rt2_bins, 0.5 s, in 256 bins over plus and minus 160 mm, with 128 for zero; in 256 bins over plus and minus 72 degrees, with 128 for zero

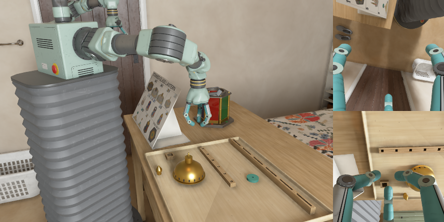R 281 -502 940, 0 0 -100, -88 -47 0, 30, tips 0 -25 145, 19 11 145, -19 11 145. L 410 189 1204, 0 0 -100, -98 -22 0, 142, tips 0 82 147, 71 -41 147, -71 -41 147. Base. Camera -514 -1110 1371, 67 66 -35, 69 -72 -4

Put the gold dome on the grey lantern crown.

0 54 94 115 128 128 127 185 128 129 128 129 128 128 127 128 128 128 128 128 128 128 128 0 128 128 128 128 128 128 128 128 128 128 128 128
